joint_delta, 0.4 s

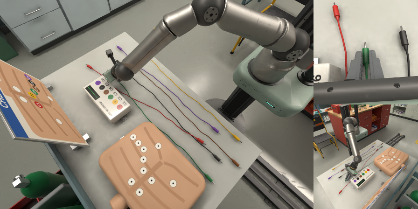R joints 44 64 14 72 -81 45 -69, 556 -528 18, 0 -69 -72, -100 1 0, 11. Torso joints 534. Camera 766 24 741, -32 -32 -89, -74 67 2

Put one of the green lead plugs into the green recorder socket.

R502475496527492478561489
